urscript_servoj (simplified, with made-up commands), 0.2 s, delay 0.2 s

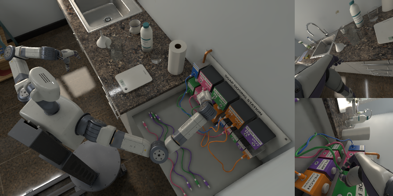R joints 31 73 4 67 93 -72 -94, 553 -670 228, 55 -37 -75, 56 83 0, 3, tips 15 34 124, 16 60 125, 7 45 62, -10 43 56, -22 42 51. L joints 93 60 -60 140 80 -103 75, 402 199 272, 0 0 -100, -100 0 0, 96, tips 15 12 123, 21 -106 124, 4 -106 125, -13 -107 122, -28 -104 102. Torso joints 632. Base. Camera -152 -688 1375, 42 26 -87, 47 -88 -4
right: servoj([0.5383, 1.2697, 0.0679, 1.1754, 1.6175, -1.2637, -1.6351])
right: rq_move(246)
right: set_thumb([0.015, 0.034, 0.124])
right: set_index([0.016, 0.060, 0.125])
right: set_middle([0.007, 0.045, 0.062])
right: set_ring([-0.010, 0.043, 0.056])
right: set_little([-0.022, 0.042, 0.051])
left: servoj([1.6260, 1.0429, -1.0417, 2.4412, 1.3885, -1.7903, 1.3020])
left: rq_move(0)
left: set_thumb([0.015, 0.012, 0.123])
left: set_index([0.021, -0.106, 0.124])
left: set_middle([0.004, -0.106, 0.125])
left: set_ring([-0.013, -0.107, 0.122])
left: set_little([-0.028, -0.104, 0.102])
set_torso([0.632])
set_base([0.000, 0.000, 0.0000])

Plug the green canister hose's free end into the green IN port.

right: servoj([0.5723, 1.2667, 0.0428, 1.1582, 1.6131, -1.2804, -1.6336])
right: rq_move(255)
right: set_thumb([0.018, 0.044, 0.121])
right: set_index([0.017, 0.050, 0.122])
right: set_middle([0.007, 0.044, 0.063])
right: set_little([-0.021, 0.041, 0.052])
